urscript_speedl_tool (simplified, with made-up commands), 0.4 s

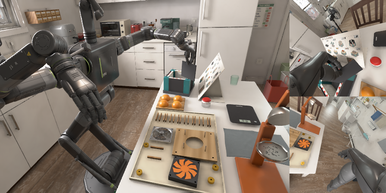R -185 292 468, 0 100 0, 78 0 -63, 96, tips 15 -12 123, 21 106 124, 4 106 125, -13 107 122, -28 104 102. L 293 408 1235, 1 100 1, -86 1 -50, 1, tips 15 -39 125, 24 -55 125, 6 -54 126, -10 -42 56, -22 -42 51. Base. Camera 1452, -3 47 88, 100 6 0

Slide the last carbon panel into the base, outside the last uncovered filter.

right: speedl(in_tool([0.001, -0.001, -0.001, 0.00, 0.00, 0.00]), a=5)
right: rq_move(0)
right: set_thumb([0.000, 0.000, 0.000])
right: set_index([0.000, 0.000, 0.000])
right: set_middle([0.000, 0.000, 0.000])
right: set_ring([0.000, 0.000, 0.000])
right: set_little([0.000, 0.000, 0.000])
left: speedl(in_tool([-0.191, -0.129, -0.025, 0.01, 0.00, -0.63]), a=5)
left: rq_move(255)
left: set_thumb([0.000, 0.000, 0.000])
left: set_index([0.000, 0.000, 0.000])
left: set_middle([0.000, 0.000, 0.000])
left: set_ring([0.000, 0.000, 0.000])
left: set_little([0.000, 0.000, 0.000])
set_base([0.000, 0.000, 0.000])
